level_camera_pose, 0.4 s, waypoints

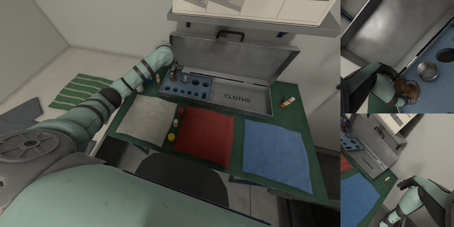R 507 219 22, 0 100 0, 29 0 96, 81, tips 13 -10 103, 18 89 104, 3 90 105. L 2 472 527, 0 100 0, -29 0 -96, 50, tips 12 -8 104, 18 -70 105, 3 -71 105. Base. Head 17 54. Camera 542, -4 88 47, 100 4 0
R627555256500600500529500596081t500500500i500500500m500500500 L500618382500600500471500404050t500500500i500500500m500500500 B500500500 E500500

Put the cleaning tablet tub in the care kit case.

L499611381500600500471500404051t500501500 E499500
